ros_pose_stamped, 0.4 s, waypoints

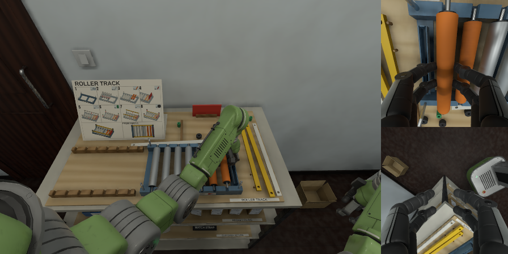R 445 -427 1022, 0 0 -100, -85 53 0, 34, tips 18 -25 147, 18 24 146, -18 24 146, -18 -24 146. L 574 -14 959, -1 1 -100, -27 96 1, 25, tips 18 21 146, 18 -19 146, -18 -20 145, -18 21 146. Base. Head 14 47. Camera 112 16 1647, 66 17 -73, 24 -97 0
right_pose: {position: {x: 0.4450, y: -0.4266, z: 1.0222}, orientation: {x: 0.486, y: -0.874, z: -0.002, w: 0.000}}
right_gripper: {position: 0.0335}
right_thumb: {thumb_x: 0.0184, thumb_y: -0.0251, thumb_z: 0.1466}
right_index: {index_x: 0.0184, index_y: 0.0244, index_z: 0.1465}
right_middle: {middle_x: -0.0184, middle_y: 0.0244, middle_z: 0.1465}
right_ring: {ring_x: -0.0184, ring_y: -0.0245, ring_z: 0.1462}
left_pose: {position: {x: 0.5739, y: -0.0136, z: 0.9592}, orientation: {x: 0.135, y: -0.991, z: -0.005, w: 0.002}}
left_gripper: {position: 0.0246}
left_thumb: {thumb_x: 0.0184, thumb_y: 0.0212, thumb_z: 0.1456}
left_index: {index_x: 0.0184, index_y: -0.0194, index_z: 0.1456}
left_middle: {middle_x: -0.0184, middle_y: -0.0197, middle_z: 0.1454}
left_ring: {ring_x: -0.0184, ring_y: 0.0209, ring_z: 0.1459}
base: {forward: 0.0000, left: 0.0000, turn_left: 0.000}
head: {pan: 0.244, tilt: 0.822}

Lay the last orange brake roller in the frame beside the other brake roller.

right_pose: {position: {x: 0.4448, y: -0.4260, z: 1.0227}, orientation: {x: 0.486, y: -0.874, z: -0.002, w: 0.000}}
right_thumb: {thumb_x: 0.0184, thumb_y: -0.0251, thumb_z: 0.1467}
right_index: {index_x: 0.0184, index_y: 0.0247, index_z: 0.1463}
right_middle: {middle_x: -0.0184, middle_y: 0.0247, middle_z: 0.1463}
right_ring: {ring_x: -0.0184, ring_y: -0.0248, ring_z: 0.1463}
left_pose: {position: {x: 0.5754, y: -0.0149, z: 0.9574}, orientation: {x: 0.134, y: -0.991, z: 0.000, w: -0.001}}
left_gripper: {position: 0.0099}
left_thumb: {thumb_x: 0.0184, thumb_y: -0.0109, thumb_z: 0.1290}
left_index: {index_x: 0.0184, index_y: 0.0248, index_z: 0.1173}
left_middle: {middle_x: -0.0184, middle_y: 0.0234, middle_z: 0.1173}
left_ring: {ring_x: -0.0184, ring_y: -0.0251, ring_z: 0.1165}
base: {forward: -0.0001, left: 0.0001, turn_left: 0.000}
